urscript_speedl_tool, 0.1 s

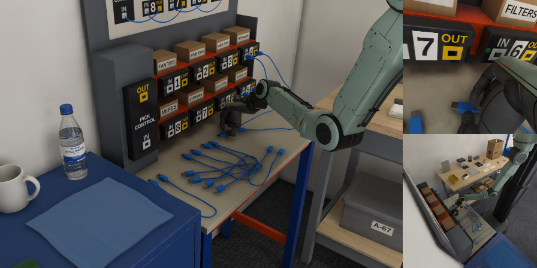R 103 698 1280, -33 94 -12, -32 1 95, 11, tips 22 35 129, 23 78 131, 8 52 89, -14 49 80. Base. Camera 714, 1 48 88, 100 -2 0

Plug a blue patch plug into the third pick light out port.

speedl(in_tool([-0.013, 0.006, 0.071, -0.08, -0.05, 0.07]), a=5)
rq_move(230)
set_thumb([0.000, 0.000, 0.000])
set_index([0.000, 0.000, 0.000])
set_middle([0.000, 0.000, 0.000])
set_ring([0.000, 0.000, 0.000])
set_base([0.000, 0.000, 0.00])
